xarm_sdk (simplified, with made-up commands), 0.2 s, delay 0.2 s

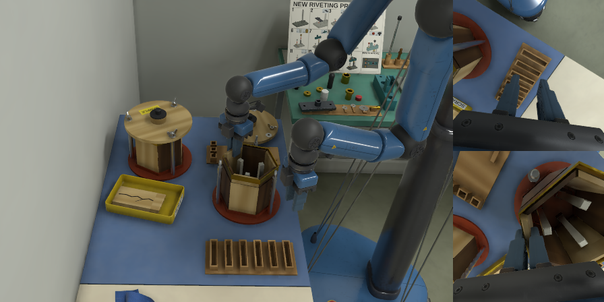R 508 98 161, 0 0 -100, -80 59 0, 10. L 328 339 216, 0 0 -100, -45 89 0, 30. Base. Camera 448 1275 1149, 5 -76 -64, -99 -11 5
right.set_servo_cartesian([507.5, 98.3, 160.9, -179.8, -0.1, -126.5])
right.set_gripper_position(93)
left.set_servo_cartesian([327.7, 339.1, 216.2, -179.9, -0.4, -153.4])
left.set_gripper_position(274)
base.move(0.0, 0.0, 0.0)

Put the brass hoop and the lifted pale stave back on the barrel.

right.set_servo_cartesian([507.2, 99.0, 152.0, -180.1, -0.1, -126.5])
right.set_gripper_position(3)
left.set_servo_cartesian([327.5, 339.1, 216.2, -179.9, -0.4, -153.4])
base.move(-0.1, 0.1, 0.0)
